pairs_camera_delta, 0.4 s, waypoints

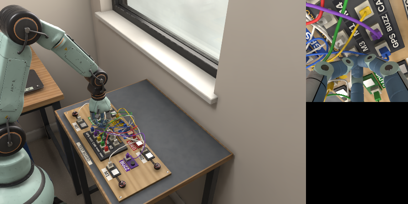R -227 96 1287, 0 79 61, -89 -28 35, 0, tips 0 -6 147, 6 4 147, -5 4 148. Base. Camera 934, 0 -79 -61

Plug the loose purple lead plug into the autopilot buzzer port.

position x=+1 y=+8 z=+6 grip=+2 thumb thumb_x=+0 thumb_y=+10 thumb_z=-5 index index_x=-12 index_y=-8 index_z=-8 middle middle_x=+14 middle_y=-8 middle_z=-9 | base forward=+0 left=+0 turn_left=+0.0
